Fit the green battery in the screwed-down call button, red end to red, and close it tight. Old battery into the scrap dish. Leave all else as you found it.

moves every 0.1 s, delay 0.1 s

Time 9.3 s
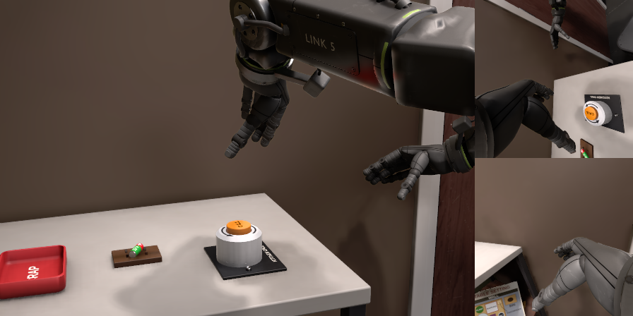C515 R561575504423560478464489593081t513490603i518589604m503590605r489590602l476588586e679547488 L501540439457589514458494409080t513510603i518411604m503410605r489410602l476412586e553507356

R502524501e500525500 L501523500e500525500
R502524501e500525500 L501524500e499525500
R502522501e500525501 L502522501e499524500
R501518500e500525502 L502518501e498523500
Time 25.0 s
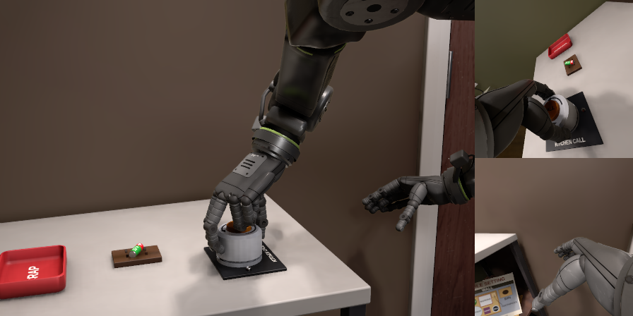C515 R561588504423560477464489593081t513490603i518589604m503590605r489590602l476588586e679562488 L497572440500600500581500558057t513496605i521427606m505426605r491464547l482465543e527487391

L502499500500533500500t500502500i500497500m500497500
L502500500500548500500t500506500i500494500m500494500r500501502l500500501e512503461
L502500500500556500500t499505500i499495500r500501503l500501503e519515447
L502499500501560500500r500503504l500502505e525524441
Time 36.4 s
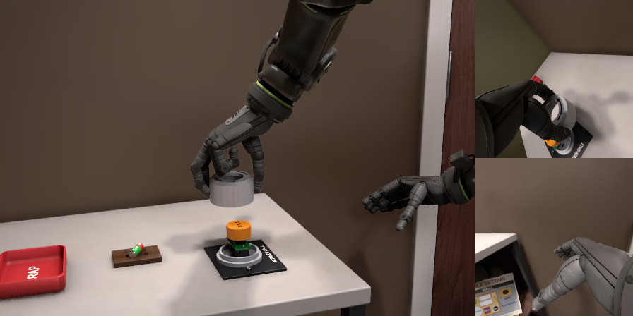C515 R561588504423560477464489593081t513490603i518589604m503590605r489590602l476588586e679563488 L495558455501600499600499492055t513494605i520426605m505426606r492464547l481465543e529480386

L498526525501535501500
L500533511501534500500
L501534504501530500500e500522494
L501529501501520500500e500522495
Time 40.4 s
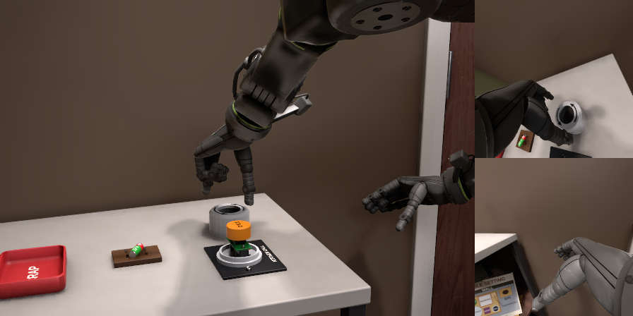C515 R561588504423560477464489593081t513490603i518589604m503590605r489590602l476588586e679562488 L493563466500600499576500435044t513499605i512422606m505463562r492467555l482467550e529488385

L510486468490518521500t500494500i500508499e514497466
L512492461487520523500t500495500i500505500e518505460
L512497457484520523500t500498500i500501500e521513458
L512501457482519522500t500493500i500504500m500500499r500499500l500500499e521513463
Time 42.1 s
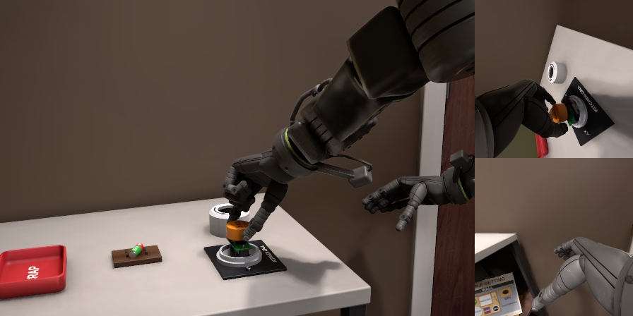C515 R561588504423560477464489593081t513490603i518589604m503590605r489590602l476588586e679562488 L498567440449584478539500408022t513485604i513437605m505464563r492466555l483467550e540496362

Lt500496500i500505500
L501500500t500496500i500505500
Lt500496500i500501500
Lt500499500i500502500
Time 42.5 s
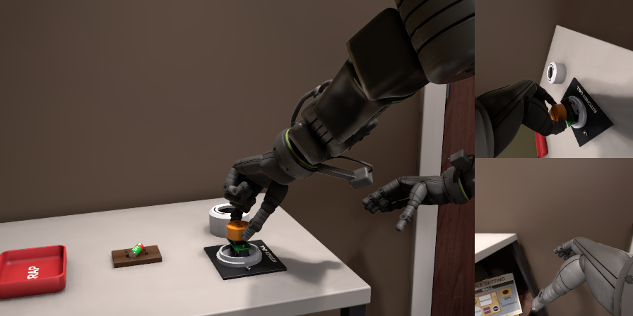C515 R561588504423560477464489593081t513490603i518589604m503590605r489590602l476588586e679562488 L498568440449584478539500408017t513482605i513440606m505464563r492466555l483467550e540496362

L501499500t500495499i501507499m500500499l500500499
L501494500t500491498i501512497m500500497r499500497l500500498
L500489500t501489497i502514496
L496482496500498500500i501513497m500500497l500500498
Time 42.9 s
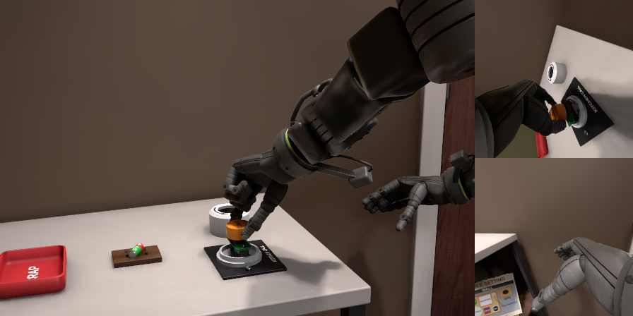C515 R561588504423560477464489593081t513490603i518589604m503590605r489590602l476588586e679562488 L498567440449584478539500408016t513480604i513441605m505463561r492466553l483467549e540496362

L488479490500496500500t500488497m500500497r500500498l500500498
L474484479500493500500r500500498
L462493470500491500500t501487497m500500497r500500498l500500498
L457503466499490500500
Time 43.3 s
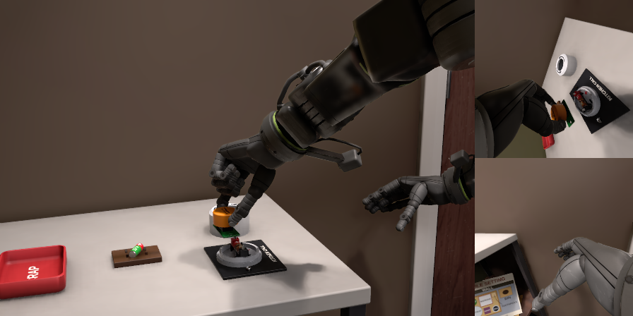C515 R561588504423560477464489593081t513490603i518589604m503590605r489590602l476588586e679562488 L490561434452584475545500411015t513481604i512441605m505463557r491466551l482467546e543493359

L459511467499490500500m500500497r500499498l500499498
L472521477e496504505
L486529488500496501500e494509508
L497529496m500499498r500499498l500499498e493509509
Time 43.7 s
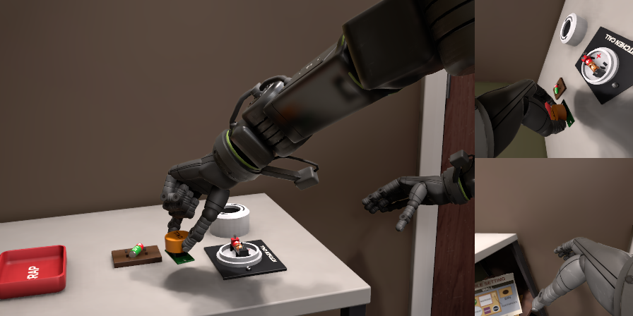C515 R561588504423560478464489593081t513490603i518589604m503590605r489590602l476588586e679562488 L479568424454584470553499415015t513481604i512441605m505463554r492465549l482466544e542495360

L501523499
L501512500
L502505501
hold
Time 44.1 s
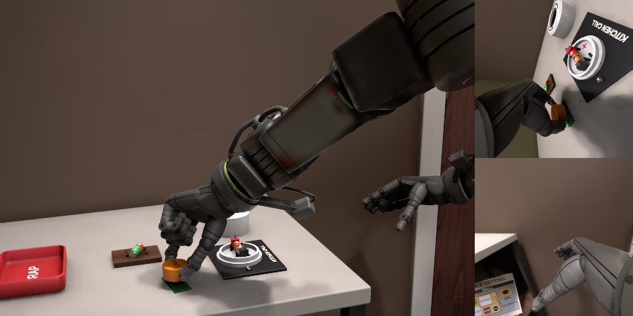C515 R561588504423560477464489593081t513490603i518589604m503590605r489590602l476588586e679562488 L478574424454584470554500416016t513481604i512441605m505462553r492465547l481465543e541497361

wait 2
L501499500t501491498i502510498r500499500
L501498500t500497500i500503500r500499500
L501497500t500501500i500499500r500501500
L501496500t500501500i500499500r500501500
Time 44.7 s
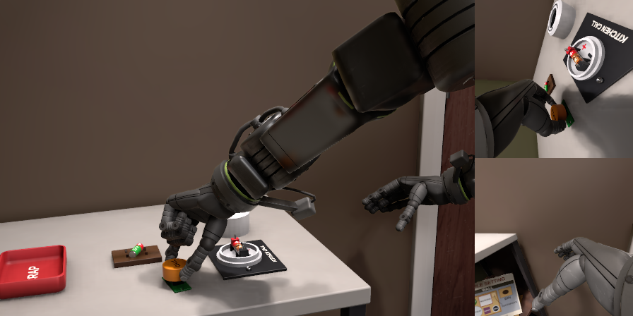C515 R561588504423560477464489593081t513490603i518589604m503590605r489590602l476588586e679563488 L479574424454584470554499416017t512481604i512440606m505462553r492464547l481465543e541497361

L501493501t500502500i500498500
L501490501t500502500i500498500
L501487501t500505500i500495500m500500502r500500501l500500501
L501487500t500504500m500501505r500502502
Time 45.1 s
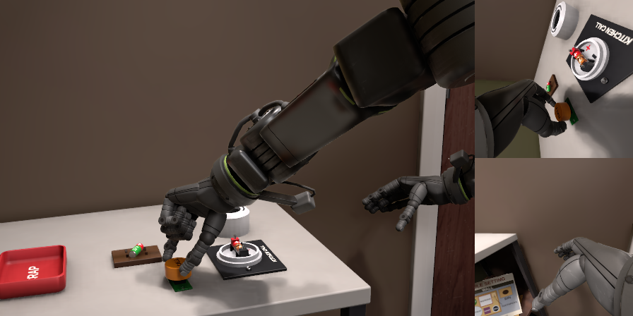C515 R561588504423560477464489593081t513490603i518589604m503590605r489590602l476588586e679563488 L479571424454584470554500416022t512484604i512437606m505462553r492465547l481465543e542496360

L501491500m500502506r500501505l501502504
L501495500m500501506r500501504l501503504
Lm500500505l501501504
Li501500500r500500502l500500503
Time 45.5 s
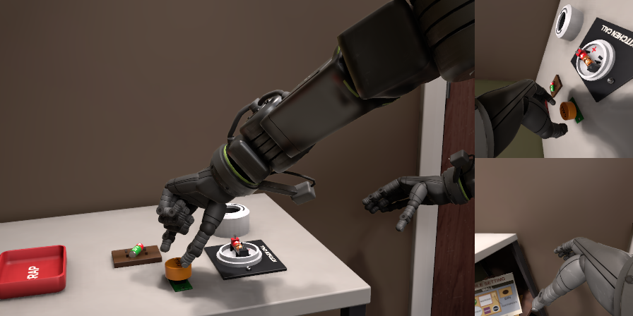C515 R561588504423560477464489593081t513490603i518589604m503590605r489590602l476588586e679563488 L478569424454584470554500416025t512487604i512434606m505464560r492466552l482467547e542495360

hold
L502498501t500497500i500504500r500500503l500500502
L504494502503495501500t501491500i500509500
L506489504507489502500t500498500i500502500
L509489507511482500500t501493499i501507499m500500499r500500499l500500499
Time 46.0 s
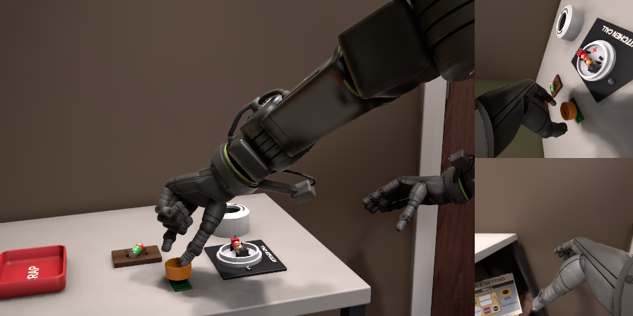C515 R561588504423560477464489593081t513490603i518589604m503590605r489590602l476588586e679563488 L479568424454584470555500416020t512484604i513438606m505464562r492467555l482467550e542495360

L511492510515477497500t500497500i500505500m500500501r500500501l501500500
L514495512517474495500t500497500m500500501r500500501
L516496513519473494500t499497500i499503500r500500501l500500501
L517497514519473494500t500499500i500503499
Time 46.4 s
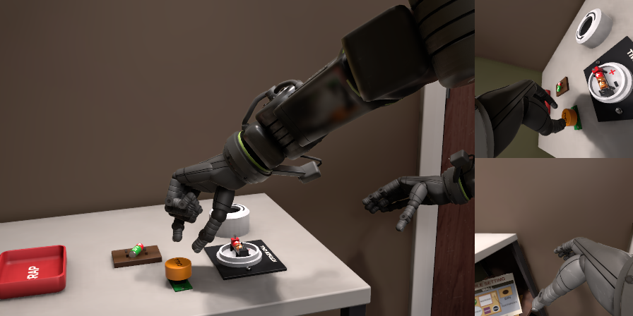C515 R561588504423560477464489593081t513490603i518589604m503590605r489590602l476588586e679563488 L482566427464589474574511434012t513479604i513444606m505464562r492467556l483467550e542497360

L518497514518472494500t500495499i501507498m500500499r500500499l500500499e492502511
L518499514515471493500t500500501i500501500m500499500l500501500
L517499514513470492500t500497500i500503500m500500499l500500499
L517500514512470491500t500500501i500497501m500500501l500500501
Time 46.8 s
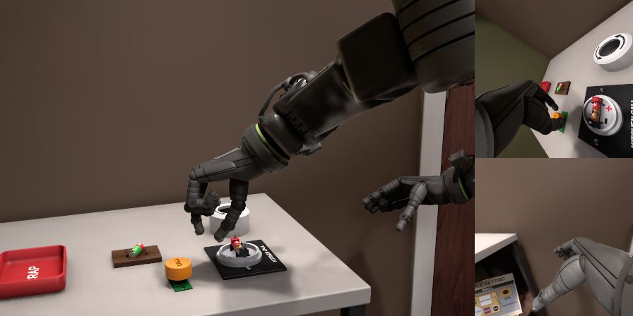C515 R561588504423560478464489593081t513490603i518589604m503590605r489590602l476588586e679562488 L489565433480597486595515471008t513476604i513448605m505463562r492467555l482468550e539498365

L517501514511470491500i500497500r500500501
L515501512511471490500e488498520
L513502510510472491500e488491520
L510507508508477493500m500500499e488488522
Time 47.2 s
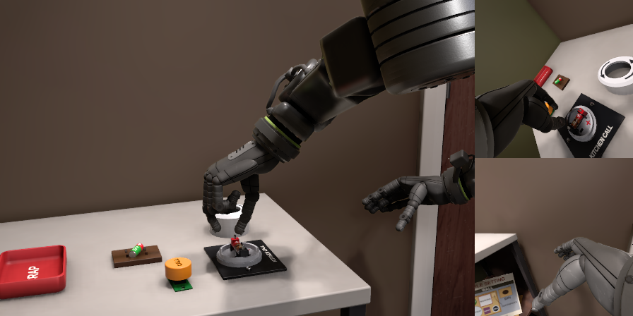C515 R561588504423560478464489593081t513490603i518589604m503590605r489590602l476588586e679562488 L495566437493600494600507504008t513476605i513446605m505464563r492467556l482467551e535499370

L508511506504483497500e490492519
L505509504e493495514
Le497499507
L502500500500499500500
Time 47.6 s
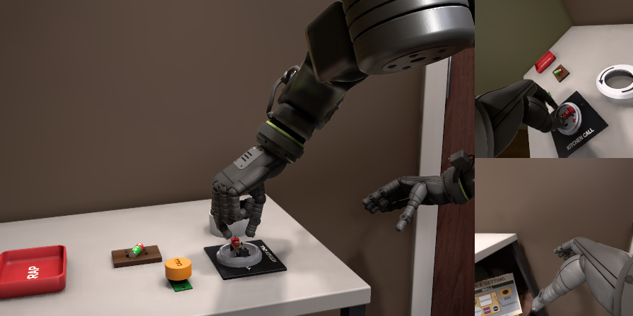C515 R561588504423560477464489593081t513490603i518589604m503590605r489590602l476588586e679563488 L498569440500600500596500527009t513476605i513446605m505464562r492467556l482467551e532496376

hold
hold
hold
hold
L501505501499500501500
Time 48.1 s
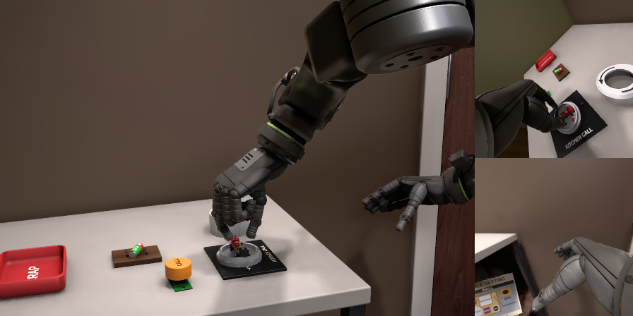C515 R561588504423560477464489593081t513490603i518589604m503590605r489590602l476588586e679563488 L498569440500600500596500528009t513476605i513446605m505464562r492467556l482467551e532496377

L501509501499500502500e497500507
L502511501e496497509
L501510501e497496506
L501508501
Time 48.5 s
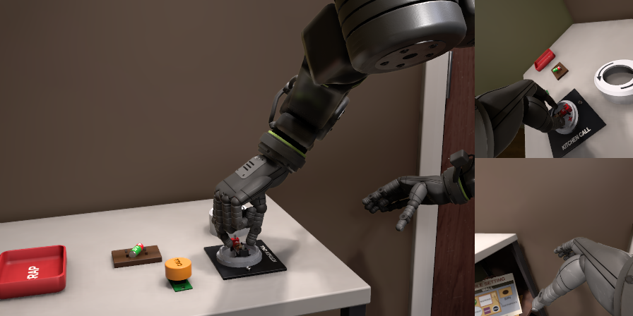C515 R561588504423560478464489593081t513490603i518589604m503590605r489590602l476588586e679562488 L498573440498600499596502528009t513476605i513446605m505464562r492467556l482467551e531496379

L501505501
L501503500
hold
Lt500500499
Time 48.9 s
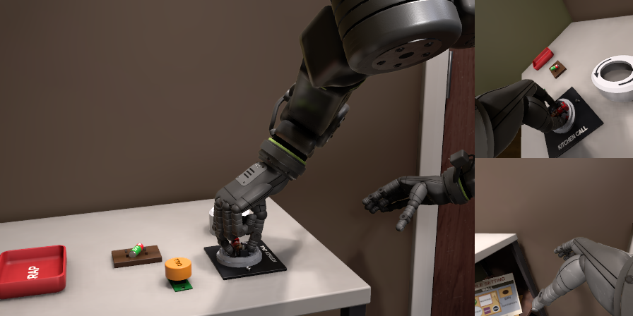C515 R561588504423560477464489593081t513490603i518589604m503590605r489590602l476588586e679562488 L498574440498600500596502528008t513476605i513446605m505464562r492467556l482467551e531496380

hold
hold
L501501500
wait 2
Lt500496500i500503500
hold
Li500503500
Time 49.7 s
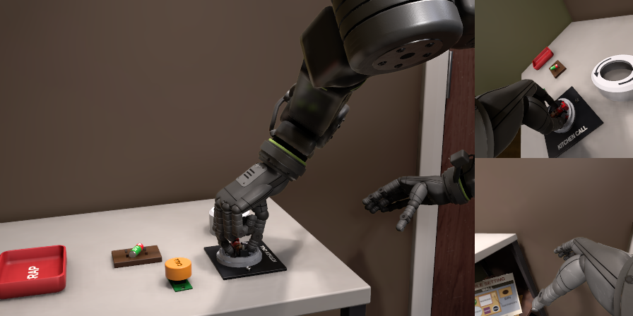C515 R561588504423560477464489593081t513490603i518589604m503590605r489590602l476588586e679562488 L498575440498600500596502528008t513476604i513446605m505464562r492467556l482467551e531496380

Lt500496500i500503500
Lt500496500i500503500
Lt500496500i500504500
Lt500495500i500499500
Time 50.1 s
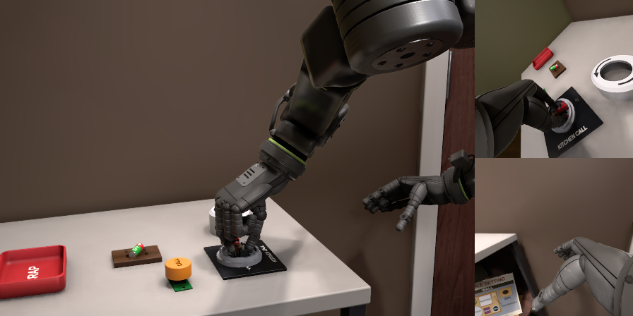C515 R561588504423560477464489593081t513490603i518589604m503590605r489590602l476588586e679562488 L498575440498600500596502528003t513473605i513449605m505464562r492467556l482467551e531496380

Lt500495500
Lt500495500
Lt500497500i500501500
Lt501490496i502510497m500500499r500500499l500500499
Lt502480491i503520492m500500497r500500497l501500498
Lt503474487i504525488
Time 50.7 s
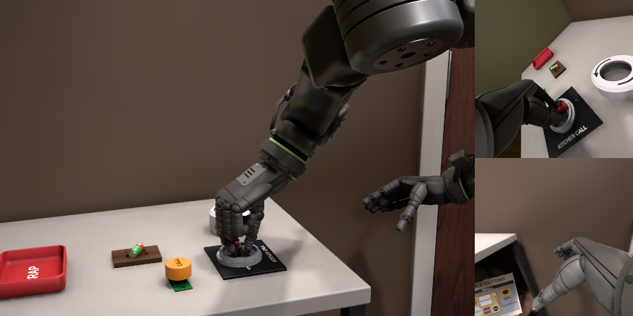C515 R562588504423560477464489593081t513490603i518589604m503590605r489590602l476588586e679563488 L498574440498600500596502528000t513469605i513449605m505464562r492467556l482467550e531496380

Lm500500497r500500497l501500498
Lm500500497l500500498
Lr500500498l500500498
Lm500500497r500500498l500500498
hold
L500499500m500500498r500500498l500500498
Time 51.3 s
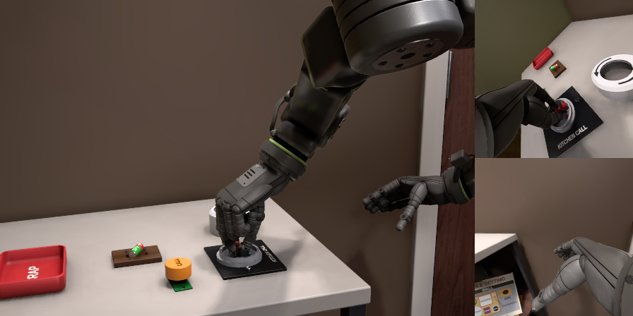C515 R561588504423560477464489593081t513490603i518589604m503590605r489590602l476588586e679563488 L498575440498600500596502528000t513467604i514451605m506463556r492467551l482467546e531496380

L500497500
L500496500m500499498r500499498l500499498
L500495500
L501494500
L501493501
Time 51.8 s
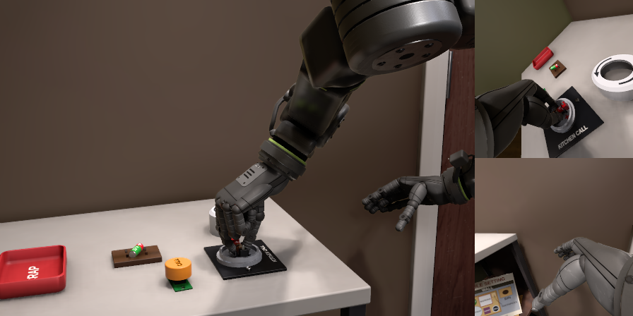C515 R561588504423560477464489593081t513490603i518589604m503590605r489590602l476588586e679563488 L498575440499600499596501528000t513468604i515451605m506463553r492466548l482466544e531496380

Lr499499499l500499499
L500493501
L501493501
L501492501
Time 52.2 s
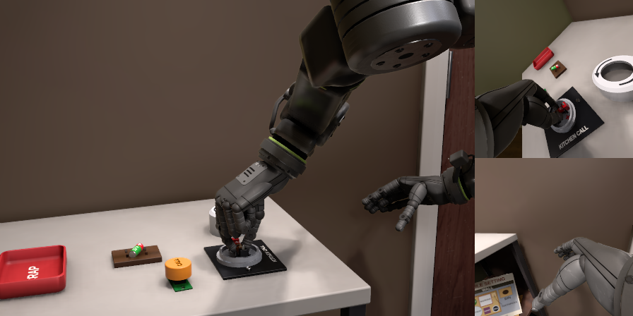C515 R561588504423560478464489593081t513490603i518589604m503590605r489590602l476588586e679562488 L498574440499600499596501528000t514468604i515451605m506462553r491465547l482465543e531496379

L501491501
L502495500t505475488i503523488r500499499
hold
hold
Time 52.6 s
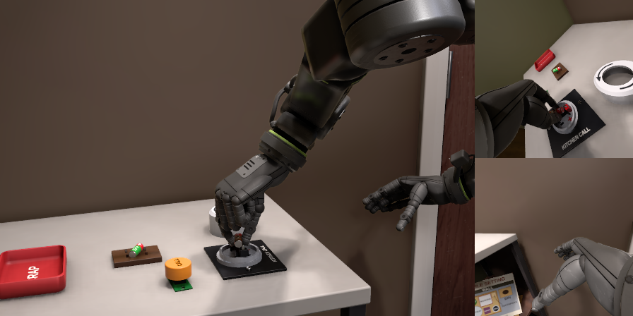C515 R561588504423560477464489593081t513490603i518589604m503590605r489590602l476588586e679562488 L498571440498600500596502528000t510467604i515451605m506462553r491465547l482465543e531495379

hold
hold
Re500500501 L501488500t507478490i503521490e500489500
L498478500500500501500t507481492i502518492e500480501
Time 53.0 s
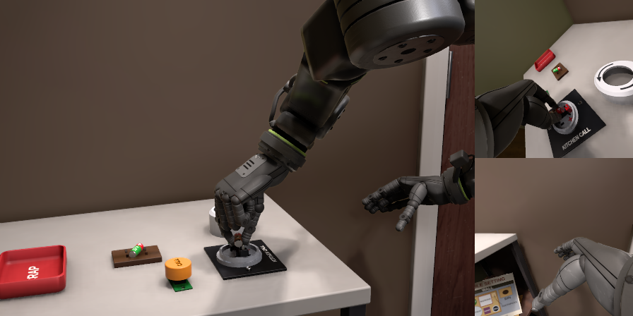C515 R561588504423560477464489593081t513490603i518589604m503590605r489590602l476588586e679562488 L498571440498600500596502528000t511467604i514451605m506462553r491464547l482465543e531494379

L486472498502499507500t507484494i502515494e502480496
L473475495504498514500t506486495i499514494
L458482492506498522500t506488496
L447488490507498527500t506488495i499512495
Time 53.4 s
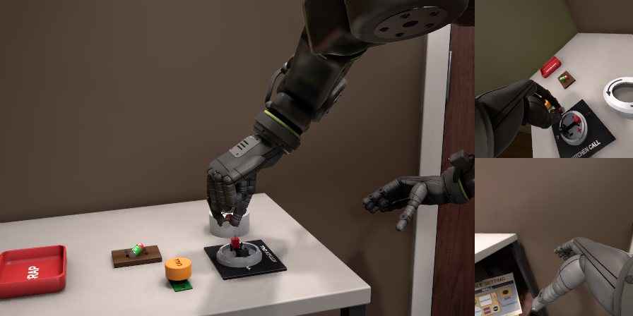C515 R561588504423560477464489593081t513490603i518589604m503590605r489590602l476588586e679562488 L491563439488599503595511529000t513468604i516451605m506462553r491464547l482465543e532490377

L441494490508497530500t504488496i500510496
L439497489509497529500t502489496
L437499490510498519500t500489496i501509497
L435500489511500506500
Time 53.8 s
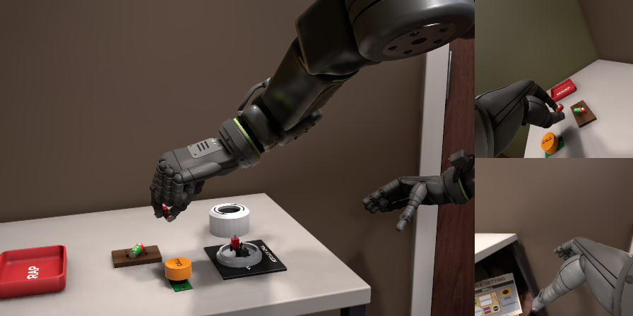C515 R561588504423560478464489593081t513490603i518589604m503590605r489590602l476588586e679562488 L472561436459591510587535534000t517468605i513451605m506462553r491464547l482465543e532494376

L434502488512501494500t499490496e495501512
L434504487513501488500
L436507488514501485500
L441510490513501485500
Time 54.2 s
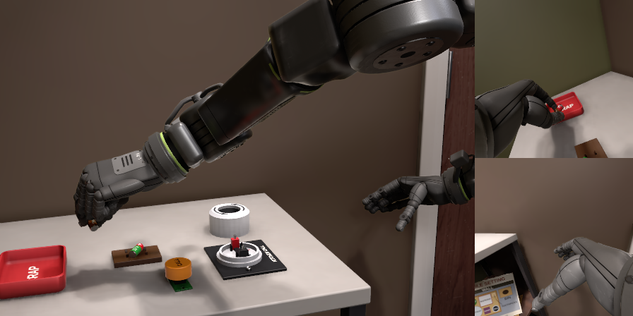C515 R561588504423560478464489593081t513490603i518589604m503590605r489590602l476588586e679562489 L445562432463590524588526539000t516468604i513450605m506462553r491464547l482465543e529496383

L457518494510501491500t499491497
L475526498
L490529499
L498524500
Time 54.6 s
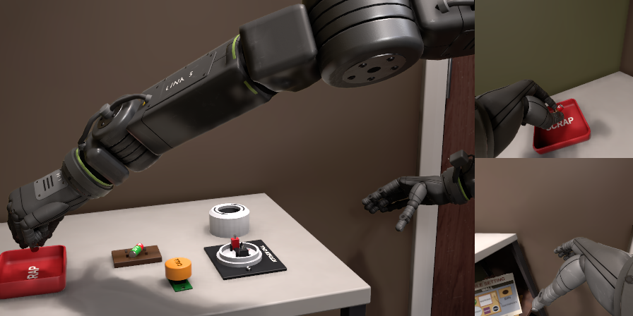C515 R561588504423560478464489593081t513490603i518589604m503590605r489590602l476588586e679562488 L431570430474590534591511540000t515468604i513450605m506462553r491464547l482465543e527504395

L501514500
Lt499491497
hold
hold
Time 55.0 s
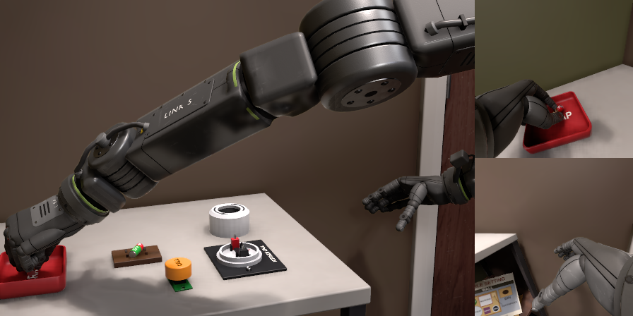C515 R561588504423560478464489593081t513490603i518589604m503590605r489590602l476588586e679562488 L431575430473590534591512540000t514468604i513450605m506462553r491464547l482465543e527507397

hold
Lt501495499i501505499
L501497501t501500500i500501500
Lt500501500i500499500
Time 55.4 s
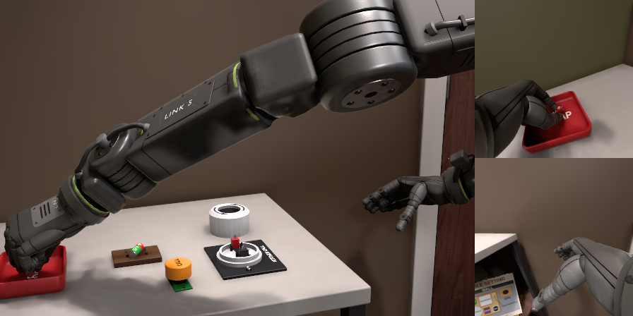C515 R561588504423560477464489593081t513490603i518589604m503590605r489590602l476588586e679562488 L431575430473590534591512540000t513468604i513450605m506462553r491464547l482465543e527507397

Lt500501500i500499500
Lt500502500i500498500
L502498500t500503500i500497500
L502492500t500504500i499496500
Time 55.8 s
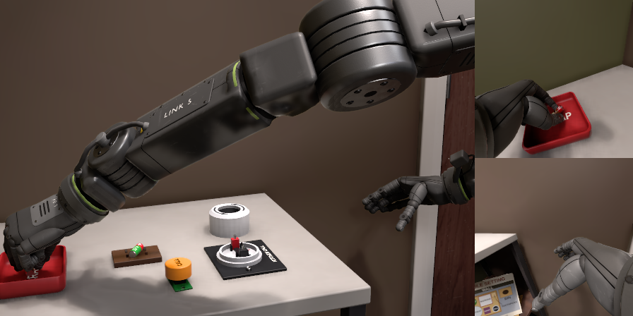C515 R561588504423560477464489593081t513490603i518589604m503590605r489590602l476588586e679562488 L431575430473590534591512540002t514471605i513448606m506462553r491464547l482465543e527507397

L504484501t500505500i500498500m500500502r500500503l500500502e499487493
L510474504497502500500i500499500m500501506r500501503l500501503e499477486
L520470508493503500500t499502500m500501504r500502506l501502505e500470481
L534475514488504499500t499501500r500500504l500501503
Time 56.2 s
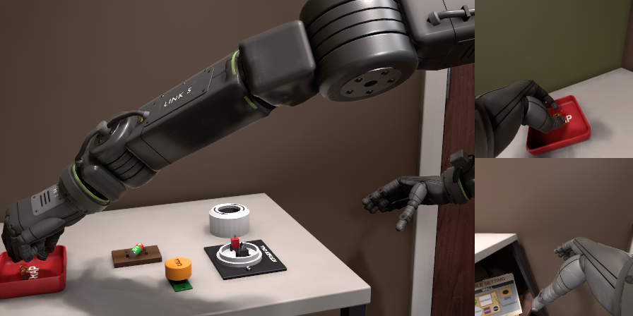C515 R561588504423560477464489593081t513490603i518589604m503590605r489590602l476588586e679562488 L432570430473590533591512540009t514476605i513445606m506463555r492465549l482466544e527503395

L545484519484505497500m500501503r500500502l500500503e503481481
L551493522482507493500r500500502l500500501e501485489
L552497524482508487500l500500501
L549501523483509483500m500500502r500500502l500500501
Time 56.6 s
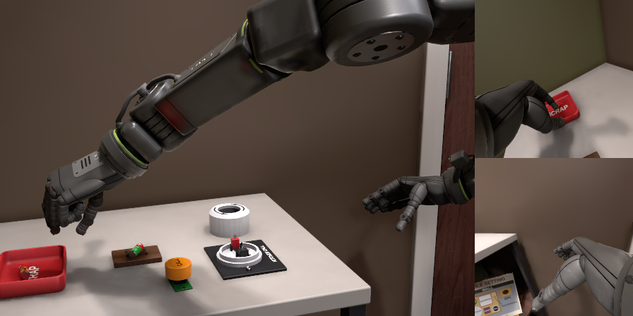C515 R561588504423560477464489593081t513490603i518589604m503590605r489590602l476588586e679562489 L447564436479596516594515531009t513476605i513445606m506465560r492466553l482467548e528493388

L543504521485508481500
L532509515489506485500m500499501r500500501l501500501
L520512509494504491500m500499501
L511510504
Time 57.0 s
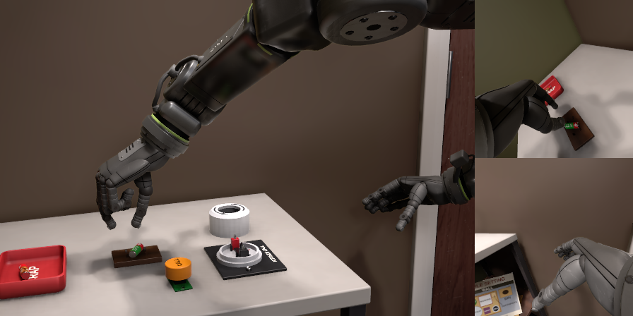C515 R561588504423560477464489593081t513490603i518589604m503590605r489590602l476588586e679562488 L461566442497600502598502522009t513476605i513445606m506464561r492466555l482467549e527491391

hold
hold
hold
hold
